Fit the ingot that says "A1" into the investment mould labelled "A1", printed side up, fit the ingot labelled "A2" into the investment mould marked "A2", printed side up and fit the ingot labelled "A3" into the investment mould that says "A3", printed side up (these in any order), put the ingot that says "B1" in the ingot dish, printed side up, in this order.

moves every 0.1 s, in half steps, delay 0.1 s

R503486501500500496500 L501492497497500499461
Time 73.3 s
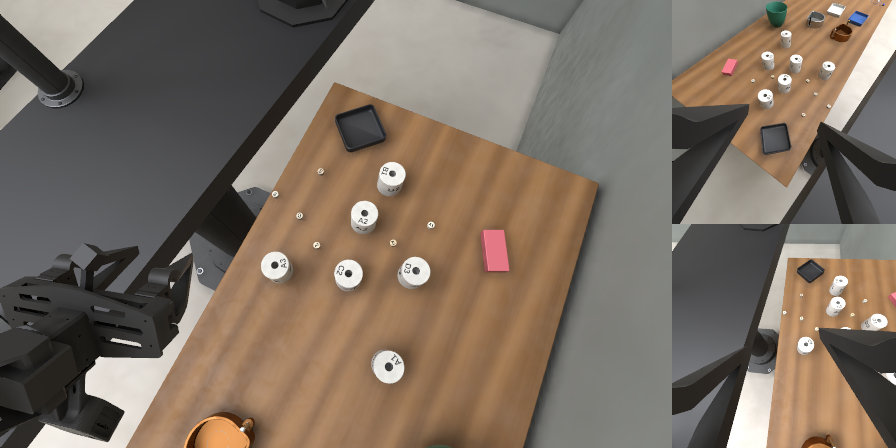C572 R452591272522572566597490478066 L504598366511570429404525510066

L506500487498502501500
L516512473496504501500
L529526451495508504500
L542536429491512505500
L550544415490512508500
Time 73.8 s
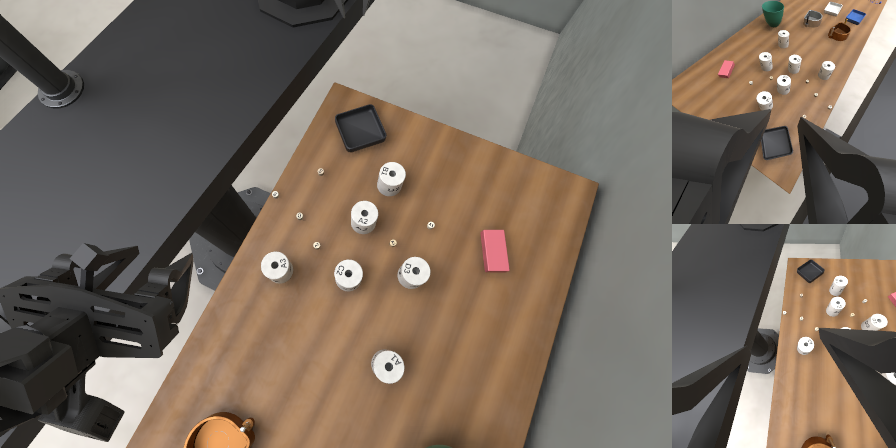C572 R452591272522572566597490478066 L507603360506570428404525516027

L556548404488512509500
L559556401488512513500
L560560397488514513500
L563564400492514514500
L562566402494514513500
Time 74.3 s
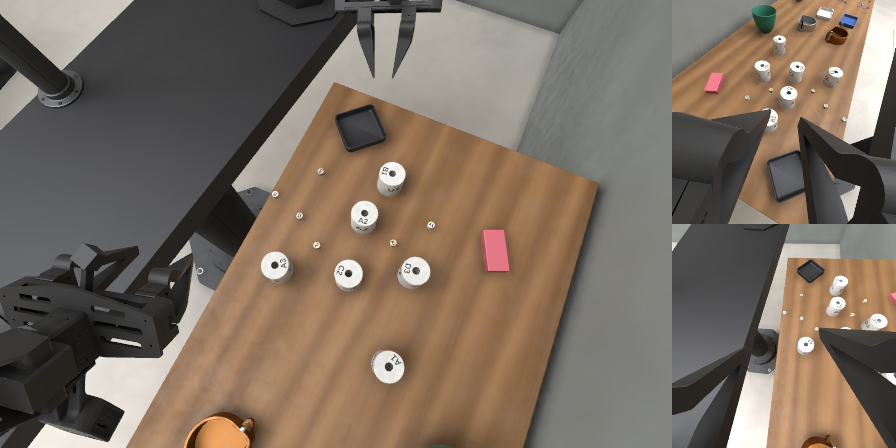C572 R452591272522572566597490478066 L517617342492566425406520527027

L562570402500514511500
L562574402503516507500
L561576400507518506500
L561578400510518503500
L561578400511518500500
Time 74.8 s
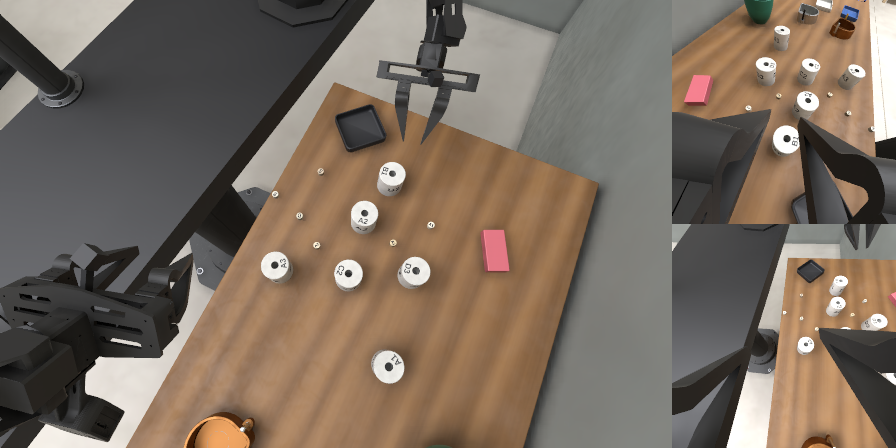C572 R452591272522572566597490478066 L528634323480569430408512538027

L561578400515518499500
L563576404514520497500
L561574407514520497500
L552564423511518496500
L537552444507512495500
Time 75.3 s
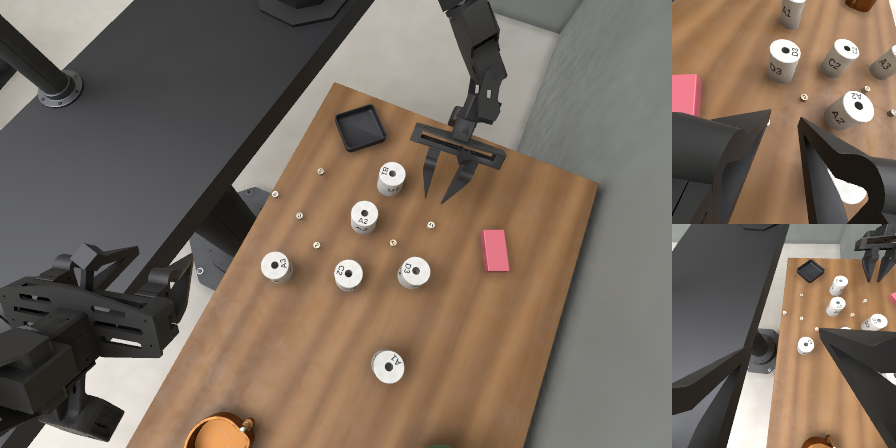C572 R452591272522572566597490478066 L539650307473575440413506548027

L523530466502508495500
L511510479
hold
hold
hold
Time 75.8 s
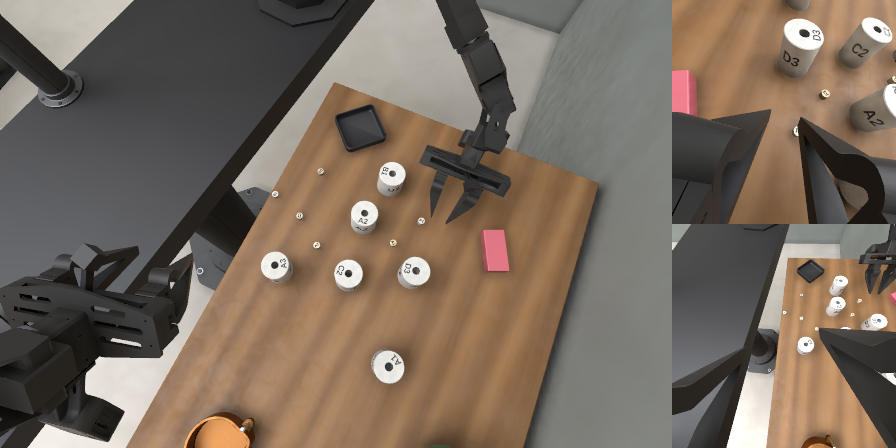C572 R452591272522572566597490478066 L542658303471578444415506552027

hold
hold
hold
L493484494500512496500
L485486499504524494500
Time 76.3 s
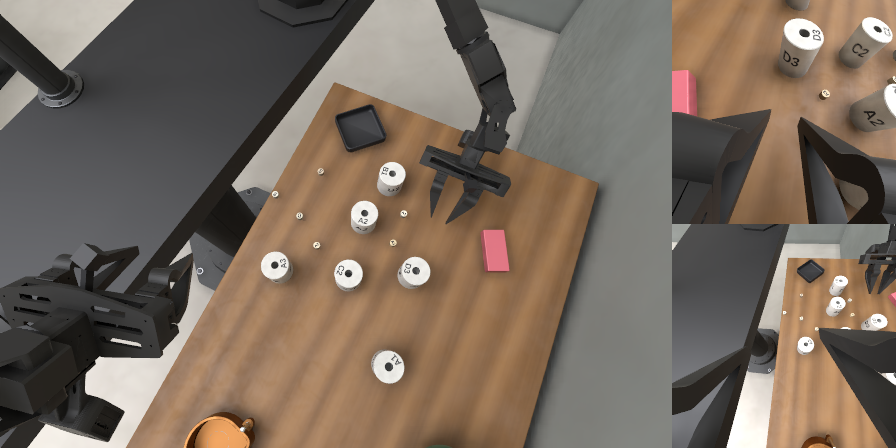C572 R452591272522572566597490478066 L542658303471578444415506552027

L474488505506534493500
L467488508507540491500
L464490511509544490500
L464490511509544490500
L463490510508544488500
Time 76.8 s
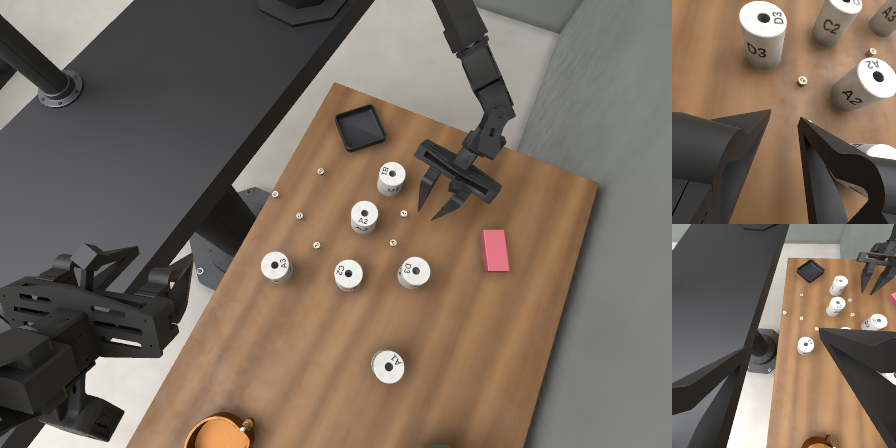C572 R452591272522572566597490478066 L535659306462583459432504573027

L465492509508544488500
L472498504507540489500
L481506501505536490500
L492504496504524492500
hold
